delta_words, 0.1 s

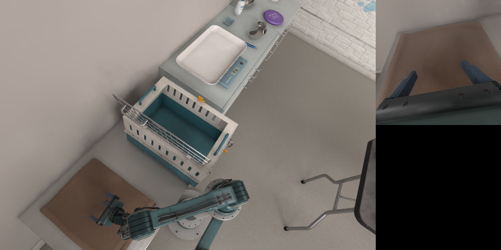R -237 1134 112, -69 64 35, 45 0 89, 108. Camera 1219, 15 87 46, 98 -17 0

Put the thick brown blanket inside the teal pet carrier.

R left 5 down 32 away 2 tipaway 0
